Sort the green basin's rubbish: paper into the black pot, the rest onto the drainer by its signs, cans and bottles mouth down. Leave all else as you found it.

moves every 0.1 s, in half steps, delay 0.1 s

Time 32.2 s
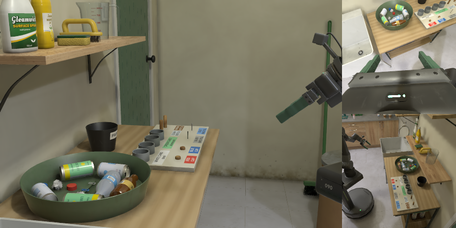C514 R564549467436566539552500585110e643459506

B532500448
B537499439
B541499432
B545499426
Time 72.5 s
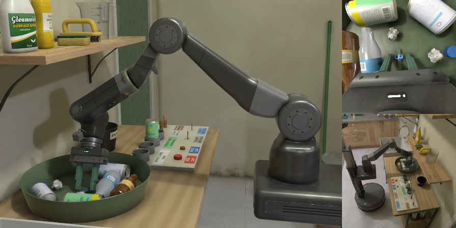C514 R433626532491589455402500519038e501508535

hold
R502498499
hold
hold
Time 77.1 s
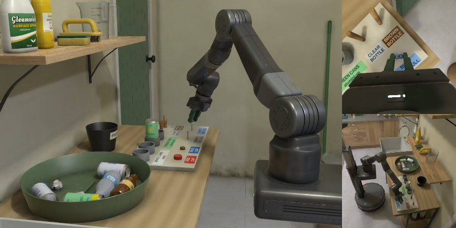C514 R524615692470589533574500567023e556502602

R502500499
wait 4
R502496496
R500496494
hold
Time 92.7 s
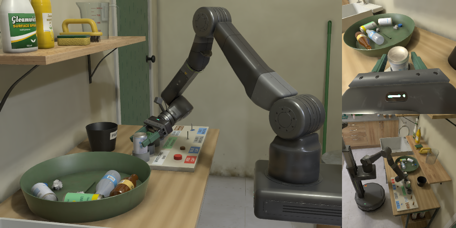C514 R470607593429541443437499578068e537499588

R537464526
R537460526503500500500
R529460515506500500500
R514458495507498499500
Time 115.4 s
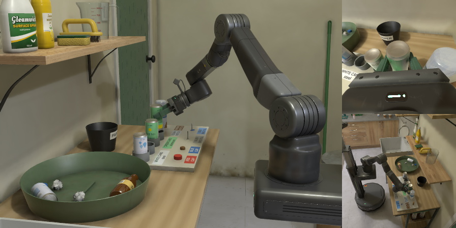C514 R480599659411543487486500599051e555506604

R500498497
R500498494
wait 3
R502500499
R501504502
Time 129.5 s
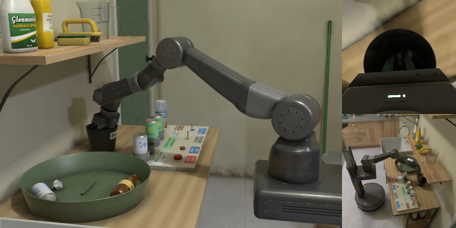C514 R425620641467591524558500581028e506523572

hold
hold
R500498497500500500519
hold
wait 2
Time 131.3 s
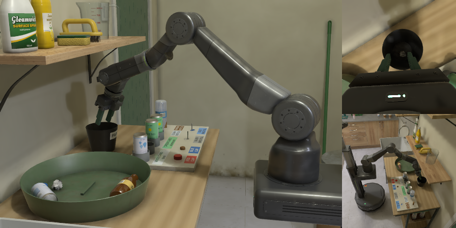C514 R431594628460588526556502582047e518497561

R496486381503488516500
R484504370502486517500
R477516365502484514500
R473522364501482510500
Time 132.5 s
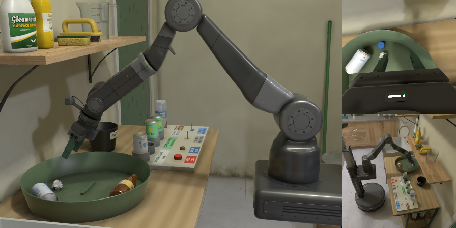C514 R414608547450586507515500599062e509496525

R482542444500488494500
R489530472500494497500
R495520488
R499512496
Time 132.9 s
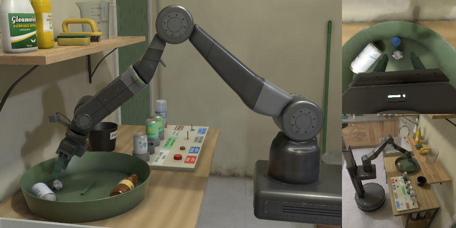C514 R411616539453588505510500600062e504501521

R500506500
hold
hold
hold
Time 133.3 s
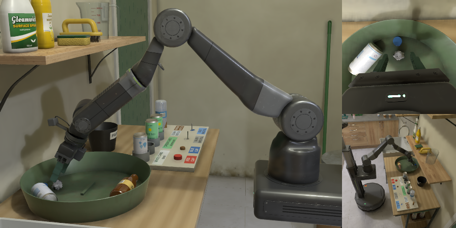C514 R410617539453588505510500600062e504502521

hold
hold
R503498503
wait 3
R500508500
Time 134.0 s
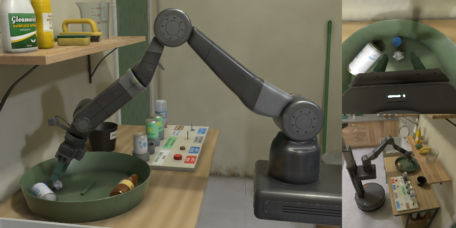C514 R410617539453588505510500600062e504502521

R499520498499498498500
R496532498
R493534501500500500500
R496530501
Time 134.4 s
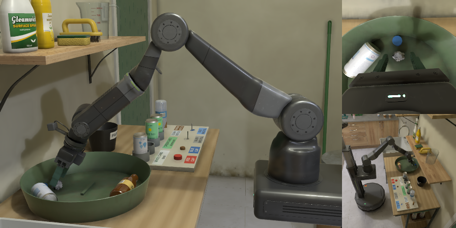C514 R409623539453588504509500600062e501507521

R497520500
R498510501
R498506501
hold
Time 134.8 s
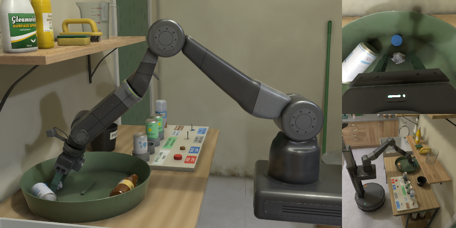C514 R408627539453588504509500600062e499509521

hold
R503498500500500500496
hold
hold
hold
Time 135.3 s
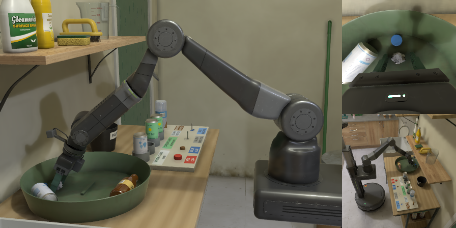C514 R408627539453588504509500600058e499509521

R502498499500500500496
hold
R500498500500500500496
R501498502
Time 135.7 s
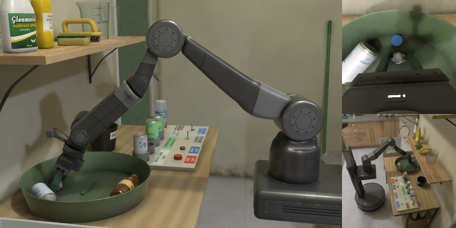C514 R408627539453588504509500600050e499509521

R503498500500500500496
R503498500
R503498500500500500496
R501498502
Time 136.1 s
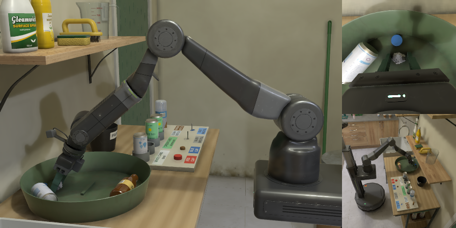C514 R408627539453588504509500600042e499509521

R501498502500500500496
hold
R503498500500500500496
hold
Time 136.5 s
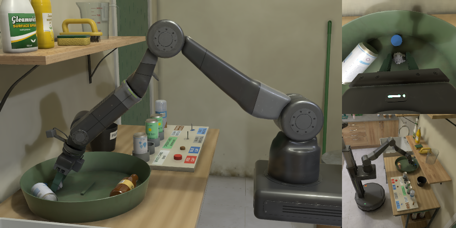C514 R408627539454588504509500600038e499509521

R502498499501500502496
hold
R502498499500500500496
R501498502
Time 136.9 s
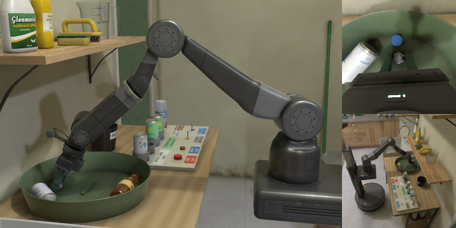C514 R408627539453588505509500600035e499509521

R501498502498500501496
hold
R503498500500500500496
hold
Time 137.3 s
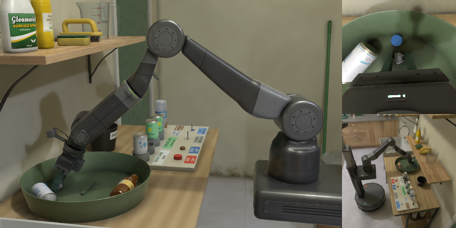C514 R408627539453588504509500600032e499509521

R500498500500500500496
hold
R503496500
R506480500500500500496
R506460500
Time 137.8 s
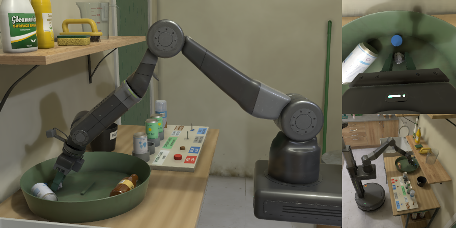C514 R408625539453588504509500600031e500508521

R507450505
R509448516501502502500
R510442547505504503500
R512438580511506504500
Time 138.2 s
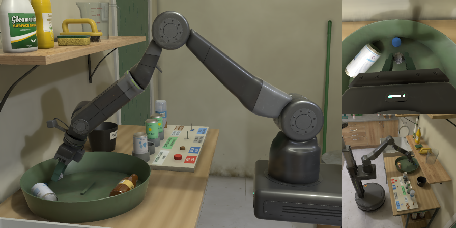C514 R410614543452588506510498599031e505501523

R513440609517504501500
R514448621524504497500
R513456630529504493500
R512462631529504493500
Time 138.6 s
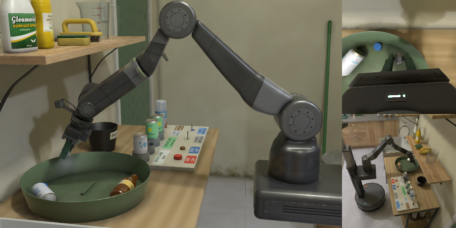C514 R412604564453586519513485598031e509497532

R511468634527508492500
R513474635522514491500
R514478634513520494500
R518482633505526496500
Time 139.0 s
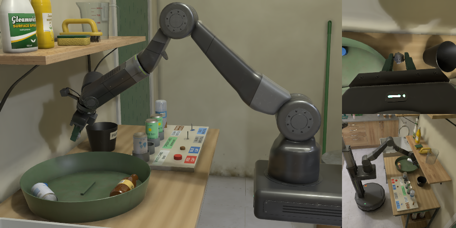C514 R414598593461584537518468593031e508500542

R522486627494530500500
R528490622486534502500
R530496615477534504500
R532504605473532505500
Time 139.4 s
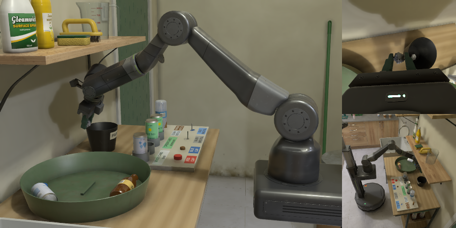C514 R419596621470587539539474588031e508506556

R530522586473526505500
R527540561476520503500
R520566538476514500500
R514582522476510497500
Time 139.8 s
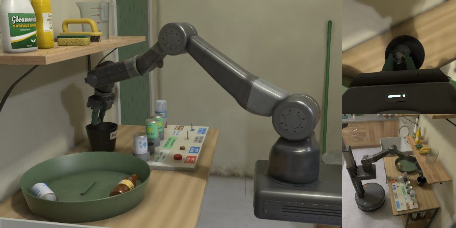C514 R425605638474593524556494583031e507517569

R509582511483506496500
R506566500489502496500
R503540497
R503522497499500498500
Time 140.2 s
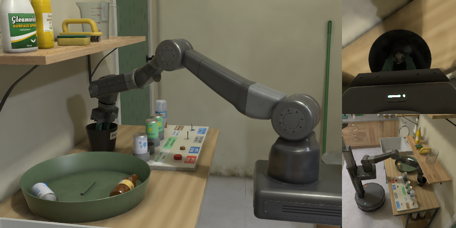C514 R426619640477596516558500581031e504528573

R503508497
hold
hold
hold
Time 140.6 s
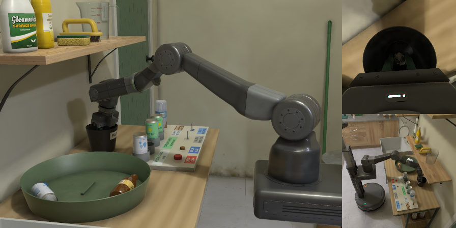C514 R427621640478596516558500581031e504528574

R502498499500500500517
hold
hold
hold
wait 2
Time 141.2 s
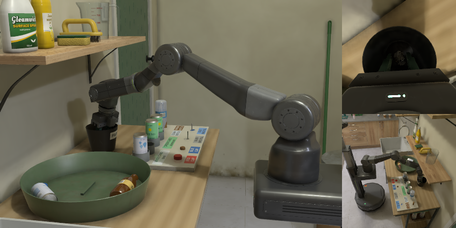C514 R427621640478596516558500581047e504529574

hold
hold
hold
hold
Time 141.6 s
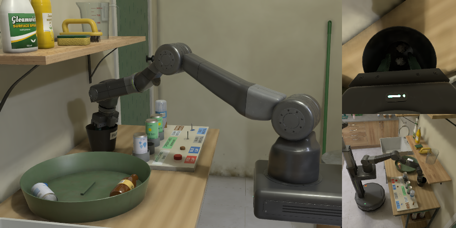C514 R427621640478596516558500581047e504529574

R502498496
hold
hold
hold
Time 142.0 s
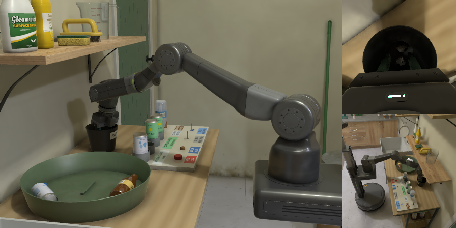C514 R427621640478596516558500581047e504528574

R505478496
R508454493
R509430492501500502500
R503420492503500503500
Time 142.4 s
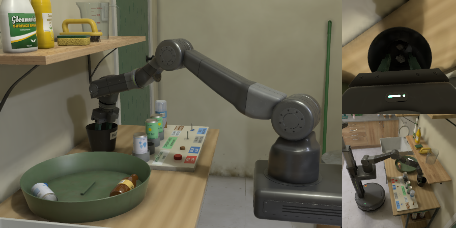C514 R428613639477596516558500581047e506522572

R482420497509498508500
R460430500515496511500
R444450488518494511500
R437468468519490510500
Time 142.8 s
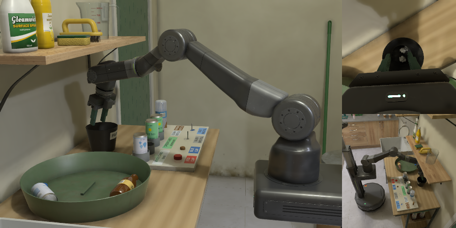C514 R420598638471593524556497583047e507517568

R435488435525484507500
R441504406527478503506
R451514384525474502500
R460518376523472501500
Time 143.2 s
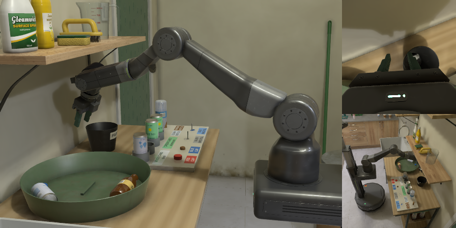C514 R407599620463586535543483588047e503514555

R472516368514472501500
R482512361506474500500
R492506361498478501500
R499504357490480501500
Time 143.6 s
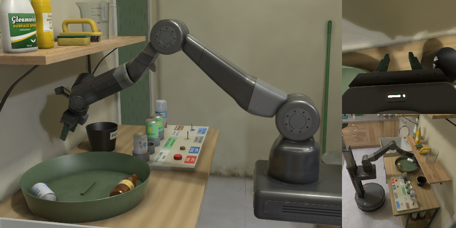C514 R403602591456584533526477594053e502507541

R503504356482484500500
R503506356477488499500
R499510357476490500500
R495516361477488499500
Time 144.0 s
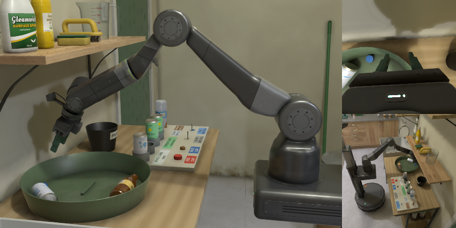C514 R402604557454588514516493599053e504502529

R493524381483488496500
R492530406488490495500
R492530443
R495524473497496497500
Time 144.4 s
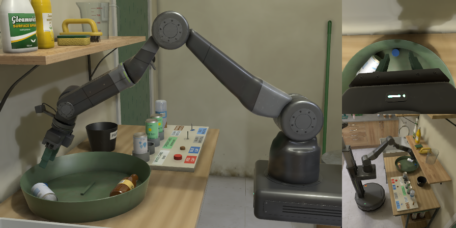C514 R400610540456589505510500600053e502505522

R498516491
R499508498
R500504500
hold
